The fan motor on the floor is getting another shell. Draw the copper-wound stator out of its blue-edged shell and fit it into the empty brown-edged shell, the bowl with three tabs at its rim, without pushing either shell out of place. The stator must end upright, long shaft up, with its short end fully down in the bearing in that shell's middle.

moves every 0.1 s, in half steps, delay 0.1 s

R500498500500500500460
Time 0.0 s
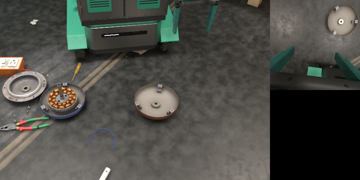C547 R559675494500600500401500484128e560502479

R491500499500500500460
R480500495500500500460
R460504489500500500460
R439506481500500500463
R417510474
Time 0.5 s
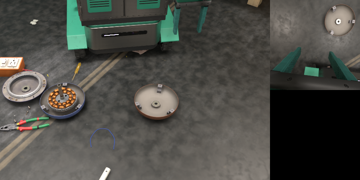C547 R552676492500600500401500484086e558503477

R402510472
R394512467
R394512467
R395512468
R394512469e432536451
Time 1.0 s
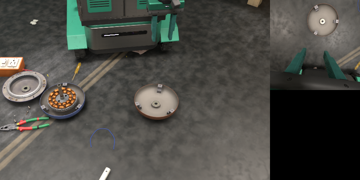C547 R525679484500600501401500484055e545508463

R397512469
R395514468
R395514468
R394514467
R397514469
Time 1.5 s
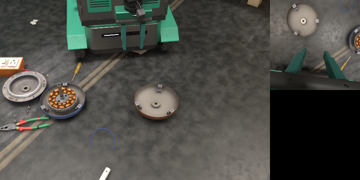C547 R497683475500600500401500484055e525515450

R395516468e416536469
R397520469e419540475
R395522468e414540479
R396522466e412540483
R398524467e416540488
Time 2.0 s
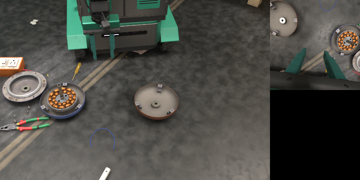C547 R468689466500600501401500484055e502523442

R397528469e414544494
R399532470e416546499
R401534469e420550504
R403540470e421554510
R413544474e425558515
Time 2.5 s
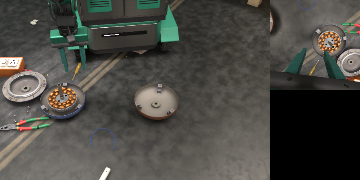C547 R441698457500600501401500484055e479532440

R425544477e436558519
R447536483
R466526491
R482514496
R492504497
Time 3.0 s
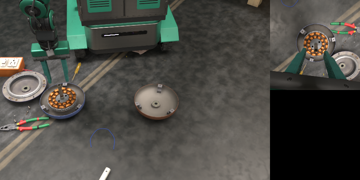C547 R426708453500600501401500484055e464543444

hold
hold
hold
hold
hold
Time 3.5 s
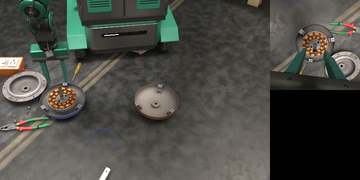C547 R425709452500600500401500484055e463544444

hold
R499496502
hold
hold
R502500501
R502510501
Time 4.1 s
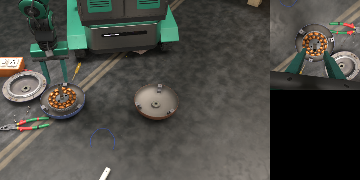C547 R425708453500600500401500484055e463544444

R502524501
R501546503
R502562501
R502562501
R500554500497500501477
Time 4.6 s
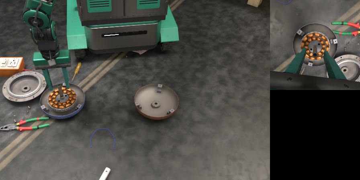C547 R425720452500600501401500484055e461552448

R500538500
R500524500
R500510500
hold
hold
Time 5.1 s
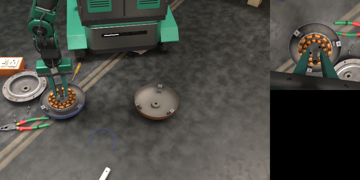C547 R425728452500600500401500484032e458560452

R502498501500500500468
hold
R502498501
hold
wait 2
R500492500
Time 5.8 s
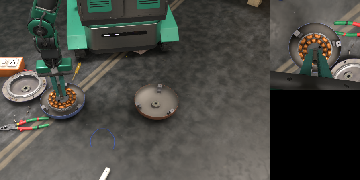C547 R425728452500600500401500484014e459560452

R500484500
R500478500
R500470500
R500458500
R504438500e518470483
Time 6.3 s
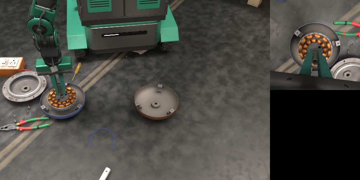C547 R426726453500600500401500484014e459558451

R521424501
R544422501500500500500
R572444502
R591466502
R604484503
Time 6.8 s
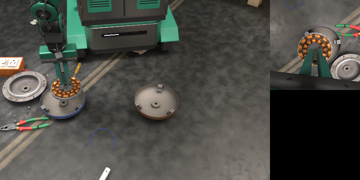C547 R435710452500600499401500484014e470544444

R605488502
R605490502e573500508
R605490502
R606490500
R607490503501500498500
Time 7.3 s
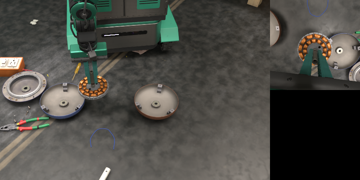C547 R463709453500600499401500484014e490539444

R607492503
R607490503
R603490501
R605490502e561506524
R605490502
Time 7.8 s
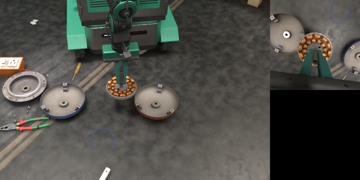C547 R491709453500600500401500485014e508536447

R608492501
R603500501
R599512500499500497500
R570530501
R548542502
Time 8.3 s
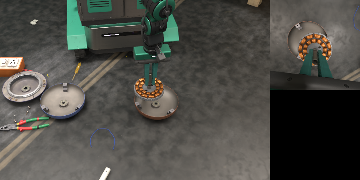C547 R519711453500600500401500485014e523536454

R521536501
R507520500
R500504500
hold
hold
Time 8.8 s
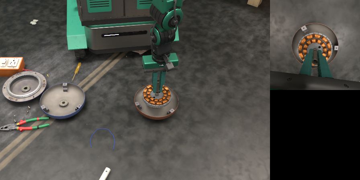C547 R526721453501600500401501484014e524546459

hold
R500494500
R500498500
R499502502
R499502502
R500502500
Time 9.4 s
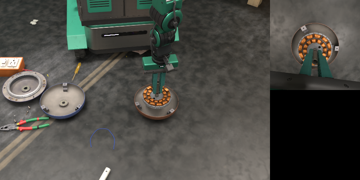C547 R526723453501600500401501484014e524547459

R501502498
R499502502
R499500502
R500500500
R500502500
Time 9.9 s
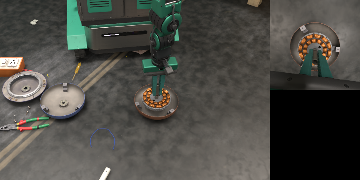C547 R526726453501600500401501484014e523551460

R500502500
R500502500
R500502500
R499498502
R499490502
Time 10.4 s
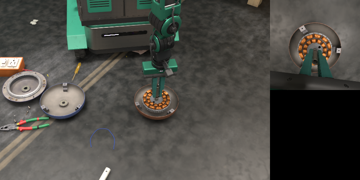C547 R526728453501600500401501484014e522553461

hold
hold
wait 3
R500496500500500500526
hold
hold
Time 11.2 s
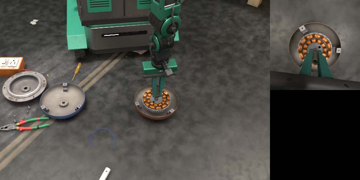C547 R526728453501600500401501484014e522553461

hold
hold
hold
R501496503499500502540
R501486503499500502540
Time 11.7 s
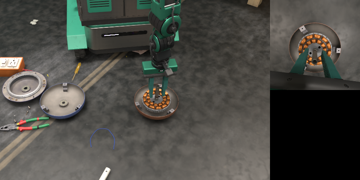C547 R526728453501600500401501484055e522553461

R500470500500500500540
R500446500500500500540
R500424500500500500519
R500408500
R500398500
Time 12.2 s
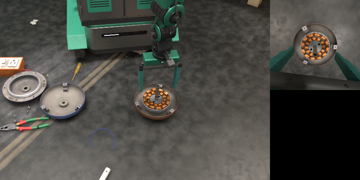C547 R526715453501600500401500484128e525542457

R501406503
R499422502
R500444500
R500464500
R499482502
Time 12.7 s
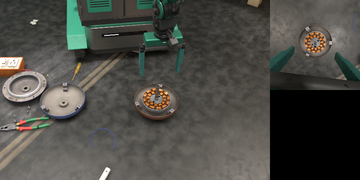C547 R526694453501600500401501484128e527520452

R499494502
hold
hold
hold
hold
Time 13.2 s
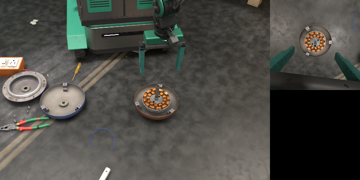C547 R526693453500600500401500484128e528518452

hold
hold
hold
hold
hold
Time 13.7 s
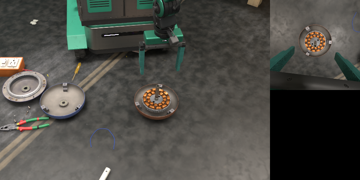C547 R526693453500600500401500484128e528518452

done
